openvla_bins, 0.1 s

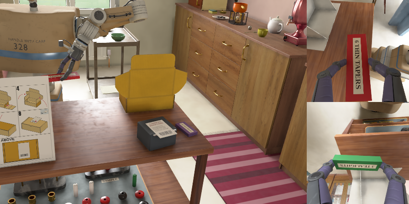R -802 -111 1317, 3 100 7, 97 -5 23, 107, tips 0 -64 146, 0 60 147. L -413 -120 1389, -56 82 11, -47 -42 78, 50, tips 0 32 146, 0 -34 146. Base. Camera 1497, 6 -89 -44

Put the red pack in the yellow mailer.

127 128 128 128 128 128 186 128 128 128 128 128 128 127 128 128 128 128 128 71 128 128 128 128 128 128 124 144 129
